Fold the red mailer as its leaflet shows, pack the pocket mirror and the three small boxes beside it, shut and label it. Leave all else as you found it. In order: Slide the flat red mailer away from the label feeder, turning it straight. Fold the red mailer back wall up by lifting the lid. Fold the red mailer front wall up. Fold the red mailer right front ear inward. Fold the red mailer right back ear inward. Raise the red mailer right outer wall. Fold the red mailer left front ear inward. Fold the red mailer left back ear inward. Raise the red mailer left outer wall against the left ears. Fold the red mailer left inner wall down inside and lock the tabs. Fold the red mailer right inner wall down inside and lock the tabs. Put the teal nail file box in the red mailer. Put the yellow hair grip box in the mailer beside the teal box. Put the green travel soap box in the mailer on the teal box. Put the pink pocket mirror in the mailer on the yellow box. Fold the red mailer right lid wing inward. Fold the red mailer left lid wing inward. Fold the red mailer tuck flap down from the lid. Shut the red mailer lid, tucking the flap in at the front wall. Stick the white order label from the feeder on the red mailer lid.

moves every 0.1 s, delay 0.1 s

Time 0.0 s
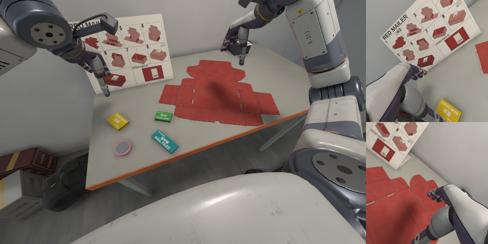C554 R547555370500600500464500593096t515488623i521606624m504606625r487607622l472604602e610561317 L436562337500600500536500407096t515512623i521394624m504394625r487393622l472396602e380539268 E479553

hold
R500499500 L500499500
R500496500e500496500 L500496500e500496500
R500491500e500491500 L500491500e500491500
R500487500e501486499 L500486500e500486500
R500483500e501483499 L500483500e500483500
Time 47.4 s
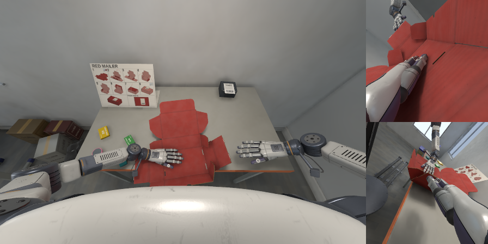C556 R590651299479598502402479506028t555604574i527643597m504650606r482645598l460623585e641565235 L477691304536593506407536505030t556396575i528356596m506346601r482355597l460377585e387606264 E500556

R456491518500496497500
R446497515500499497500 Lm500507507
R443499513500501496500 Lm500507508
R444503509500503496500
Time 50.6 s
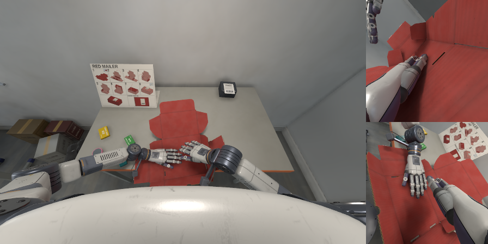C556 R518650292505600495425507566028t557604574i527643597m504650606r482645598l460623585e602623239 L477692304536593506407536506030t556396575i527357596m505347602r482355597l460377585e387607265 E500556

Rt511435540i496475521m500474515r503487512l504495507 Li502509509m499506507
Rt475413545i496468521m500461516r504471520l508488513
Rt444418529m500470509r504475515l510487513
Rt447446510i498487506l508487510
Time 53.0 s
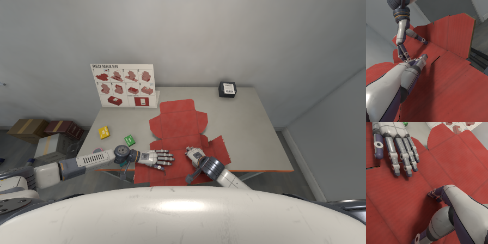C556 R514677301500600501448499586096t514489623i521606624m503611623r487607621l472603603e591628228 L461686300533594506406533499024t556396575i529366606m504349604r482355597l460377585e378598260 E500556

Rm500492504 L445496486496494499500i498494494e480477473
Ri501500500m500491504 L446497483497494499500i499496495e483477474
Rt502498499m500490504 L449499479498495499500i500497496e486480473
Rm500489504 L454501471499496498500e489483468
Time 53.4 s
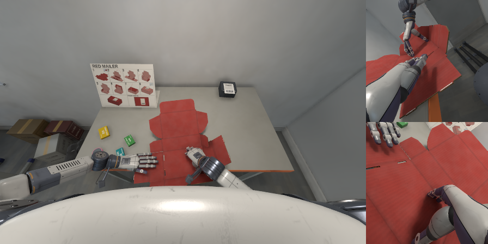C556 R514676301500600501448499586096t514489623i521606624m504611624r487607621l472603603e591628227 L442684294534594505407534491029t556396575i527359600m504346602r482355597l460377585e369589248 E500556

Rm500488504 L461502463499496497500e493488465
Ri500501500 L478504455e496491464
Rm501487504 L494507450499499499500e499495465
Rm501486504 L505509445498499500500e502498464
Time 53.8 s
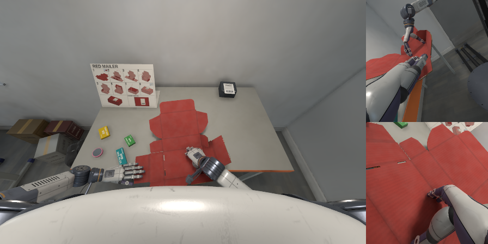C556 R514676301500600501448499586096t515487622i521605624m503611624r487607621l472603603e591628227 L427685277537593506408538485030t556396575i527357597m504346602r482355597l460377585e366583235 E500556

Rm501485504 L508508445e504498462
Rt501501500m501484504 L509508444498499500500e507499460
R503514496t501502500 L511508448e511502459
Rt501503501m500483505 L521506461498499501500e511504467
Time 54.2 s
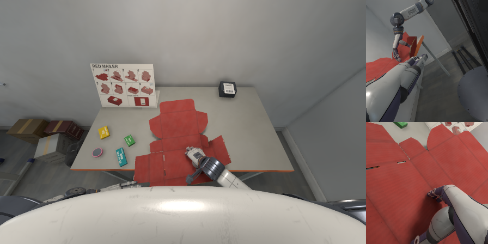C556 R514676301500600502448498586096t516487622i521606624m504610624r487607621l472604603e591628227 L430688254537593505409537483030t556396575i527357597m504346602r482355597l460377585e368583220 E500556

Rt500503501m500482505 L531503478
Rt500504501 L539500496499500502500
Rt500505501m501481504 L537499505499500503500
Rt500503500m501481503 L524499507
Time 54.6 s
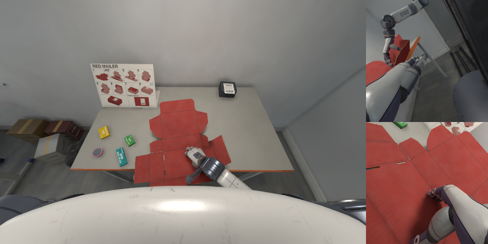C556 R514676301499600502448498586096t516489623i521606624m504610625r487607621l472604603e591628227 L440689246536593504408536482030t556396575i527357597m504346602r482355597l460377585e371585211 E500556

Rm501480503 L509499504
hold
Rm501480503
Rm501480503
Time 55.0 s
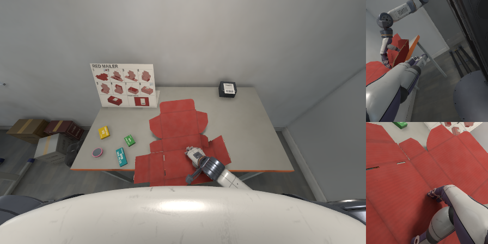C556 R514676301500600502448498586096t516491623i521606624m504609625r487607621l472604603e591628227 L447689247534594503408534482030t556396575i527357597m504346602r482355597l460377585e372587212 E500556

Rt499501501m501479503
Rm501479502
hold
Rm501479502
Rm501478502
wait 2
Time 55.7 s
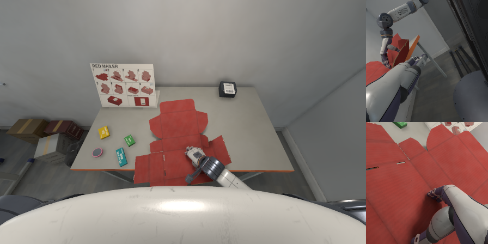C556 R514676301500600501449499586096t516491623i521606624m504608624r487607621l472604603e591628227 L447689247534594503408534482030t556396575i527357597m504346602r482355597l460377585e372587212 E500556

Rm500478503
Rm500477503
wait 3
Rt499502500m501476503
hold
hold
Rm501475503
hold
Rt499501500
Rm501474503
hold
hold
Rt499502500m501474503
hold
Rt499502501m500473503
Rt499502501
hold
Rm501473503
Rt500501500
L499497509499501500500
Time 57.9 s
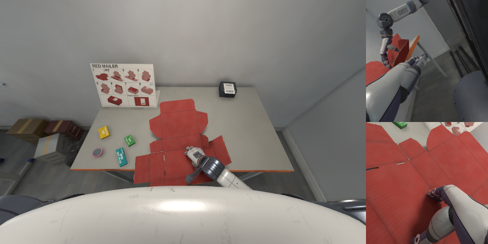C556 R514676301500600502448498586096t515491623i521606624m504607625r487607621l472604603e591628227 L447689247534594503408534482030t556396575i527357597m504346602r482355597l460377585e372587212 E500556

L497491523497503499500
Rm501473502 L494486538496505499500e490497534
L494484547496505500500e491498538
L497484551496505501500
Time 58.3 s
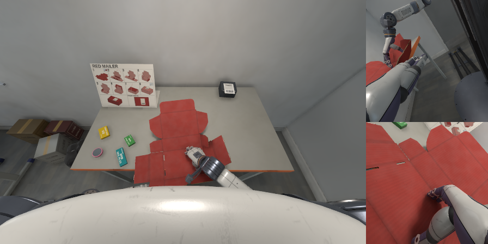C556 R514676302499600502448498586096t515492623i521606624m504607626r487607621l472604603e591628227 L446687253535594500407534484030t556396575i527357597m504346602r482355597l460377585e370586219 E500556

Rm501473502 L502486550497505502500
L510488549498504503500r499502502
L520491545499503503500
Rt500501500 L513495542499501503500r498501501
